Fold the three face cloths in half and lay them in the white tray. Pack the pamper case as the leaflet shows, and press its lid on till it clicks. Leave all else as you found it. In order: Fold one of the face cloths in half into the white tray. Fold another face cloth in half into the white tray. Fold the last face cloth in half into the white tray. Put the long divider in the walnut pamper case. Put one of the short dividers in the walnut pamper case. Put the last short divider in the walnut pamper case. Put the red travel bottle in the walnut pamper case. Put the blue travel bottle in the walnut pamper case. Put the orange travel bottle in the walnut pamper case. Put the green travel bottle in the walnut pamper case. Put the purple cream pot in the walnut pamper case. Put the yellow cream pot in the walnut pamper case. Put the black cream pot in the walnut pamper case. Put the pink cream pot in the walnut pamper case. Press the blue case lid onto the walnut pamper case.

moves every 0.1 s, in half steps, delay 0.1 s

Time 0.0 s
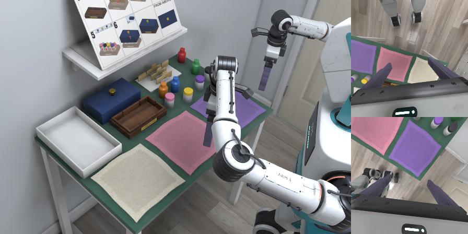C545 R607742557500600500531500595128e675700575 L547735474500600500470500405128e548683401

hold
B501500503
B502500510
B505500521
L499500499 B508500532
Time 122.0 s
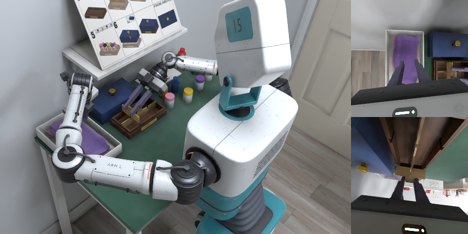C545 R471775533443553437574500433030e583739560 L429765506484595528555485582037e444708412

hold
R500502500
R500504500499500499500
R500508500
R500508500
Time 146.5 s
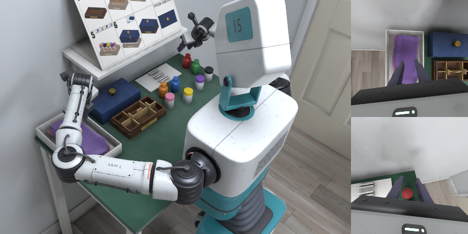C545 R528778653472581552588500548044e603722568 L429765506484595528555485582037e444708412

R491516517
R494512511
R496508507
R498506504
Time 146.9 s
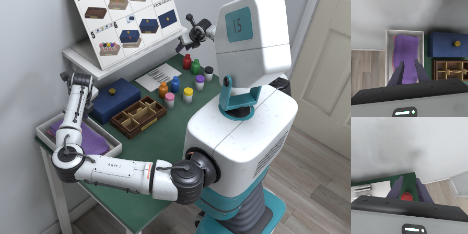C545 R527781655472581552588500548044e599723567 L429765506484595528555485582037e444708412

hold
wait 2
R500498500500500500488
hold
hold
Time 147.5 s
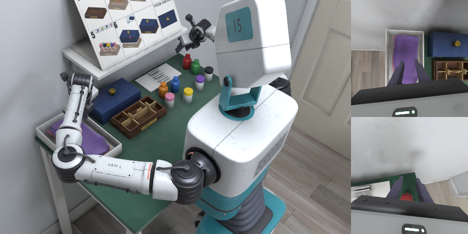C545 R526781656472581552588500548044e598723567 L429765506484595528555485582037e444708412

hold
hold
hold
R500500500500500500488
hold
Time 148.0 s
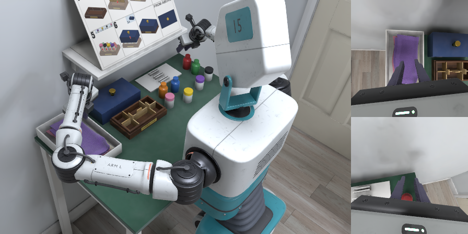C545 R526781656472581552588500548022e598723567 L429765506484595528555485582037e444708412

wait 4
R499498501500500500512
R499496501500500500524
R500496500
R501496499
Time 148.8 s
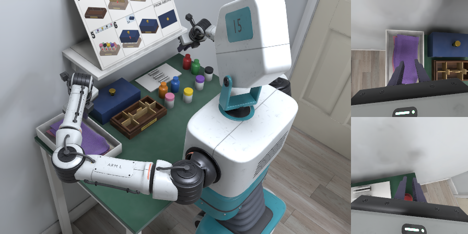C545 R526781656472581552588500548028e598723567 L429765506484595528555485582037e444708412

R503492494
R506488489
R510486482
R514486476
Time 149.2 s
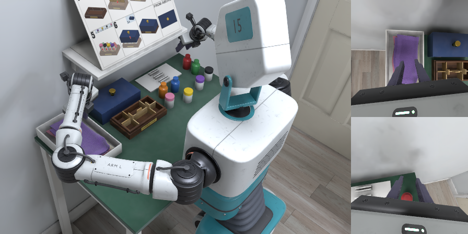C545 R527779654472581552588500548044e600722568 L429765506484595528555485582037e444708412

R512490475
R512498475
R512504475
R514508476
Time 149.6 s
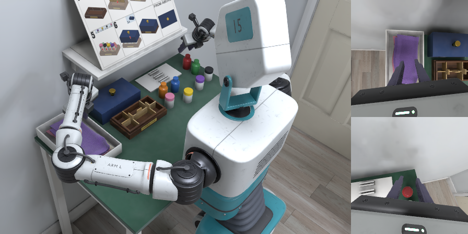C545 R530777648472581552588500548044e609721567 L429765506484595528555485582037e444708412

R511514479
R509518480
R508516485
R507512490
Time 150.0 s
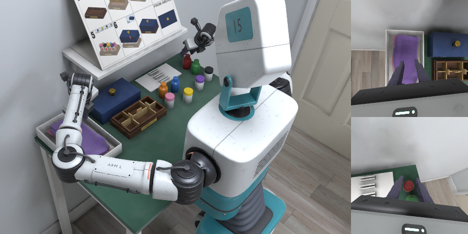C545 R532780644472581552588500548044e614721566 L429765506484595528555485582037e444708412

R502506496
hold
hold
R500500500500500500487
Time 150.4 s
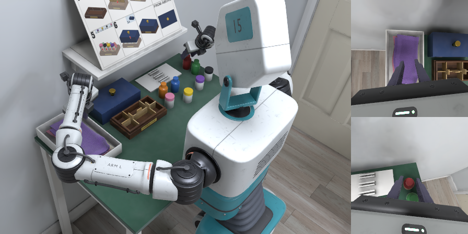C545 R533781643472581552588500548044e614721566 L429765506484595528555485582037e444708412

hold
hold
hold
R500500500500500500488
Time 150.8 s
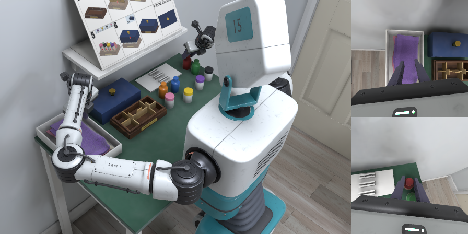C545 R533781643472581552588500548031e614721566 L429765506484595528555485582037e444708412

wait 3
R500500500500500500492
hold
hold
R500480500
R500458503500498500500
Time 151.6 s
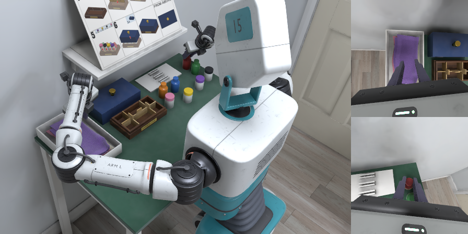C545 R533780643472581552588500548024e614721566 L429765506484595528555485582037e444708412

R501432504500494500500
R503418500500488500500
R509426495500484500500
R516444485500482500500
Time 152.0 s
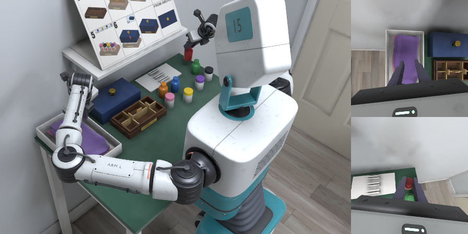C545 R534764643468581549584500555024e617716566 L429765506484595528555485582037e444708412

R532466459500486500500
R543482432
R536492425499496501500
R521498426497494500500
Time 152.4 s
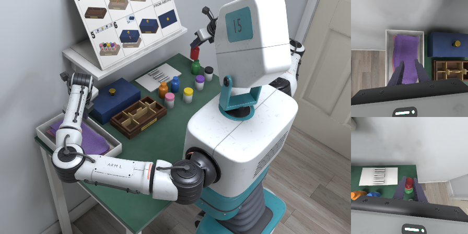C545 R542759630464581547580500560024e631711562 L429765506484595528555485582037e444708412

R501502422497494500500
R487504416500496500500
R473502416500496500500
R463502417497496500500
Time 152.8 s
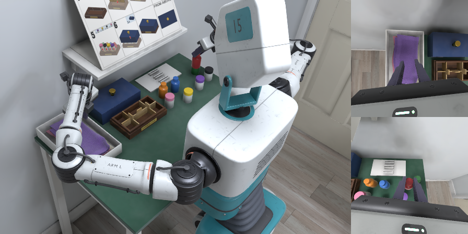C545 R540759612463581546577500563024e636709559 L429765506484595528555485582037e444708412

R452502425497494500500
R447502435500494500500
R445502439500496500500
R443502439500494500500
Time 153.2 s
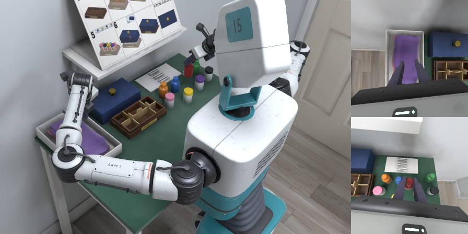C545 R529759597461581544575500566024e629713562 L429765506484595528555485582037e444708412

R441502440500494500500e447512519
R441502440499494501500e441516516
R441500440499494501500e436522513
R441504437e433518513
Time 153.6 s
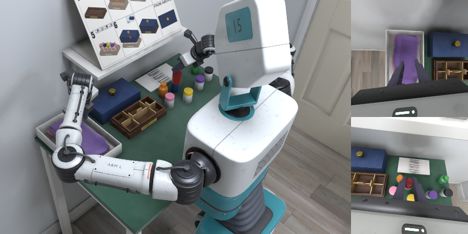C545 R515760583459581542572500569024e616717566 L429765506484595528555485582037e444708412

R441502440500496500500e427516510
R440502441500494500500
R434504447500494500500
R429504454500494500500
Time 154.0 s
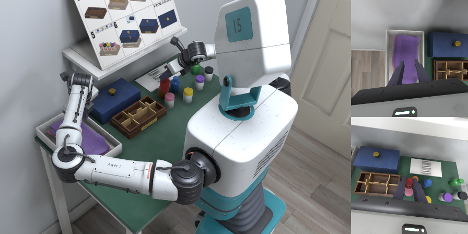C545 R502761571458581541570500572024e599721568 L429765506484595528555485582037e444708412

R435506462500494500500
R444508473
R461516482500498503500
R478522488
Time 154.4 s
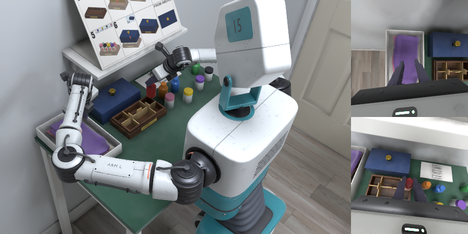C545 R489763564457581540568500574024e586723566 L429765506484595528555485582037e444708412

R492524494
R497520500
R500518500
R500518500
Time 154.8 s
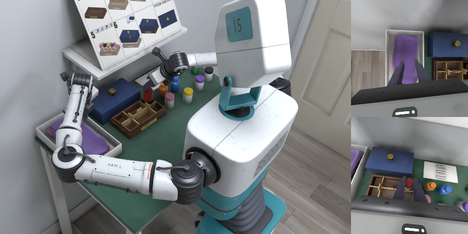C545 R488768563456581539567501574024e586726566 L429765506484595528555485582037e444708412

R501512501
hold
hold
hold
hold
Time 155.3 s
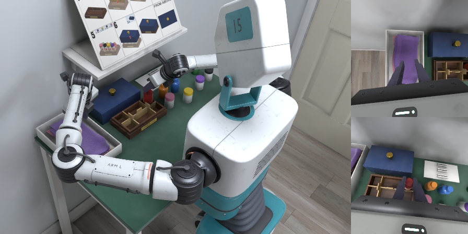C545 R488769564456581539567501574024e586726566 L429765506484595528555485582037e444708412

R500502500
R499504499
R500508500
R500510500
R500510500
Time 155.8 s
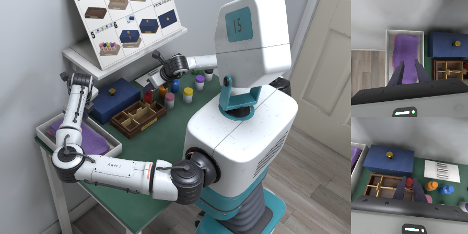C545 R488771564456581539567501574024e586727565 L429765506484595528555485582037e444708412

R500510500
R500508500
hold
hold
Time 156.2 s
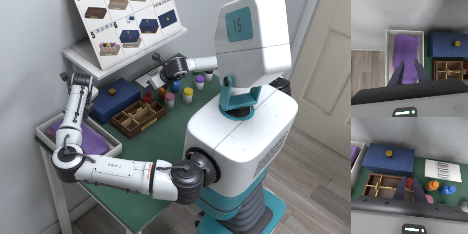C545 R488773564456581539568501574024e587728565 L429765506484595528555485582037e444708412

R500500500
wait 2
R501504499
R501506499
R500510500
R500512500
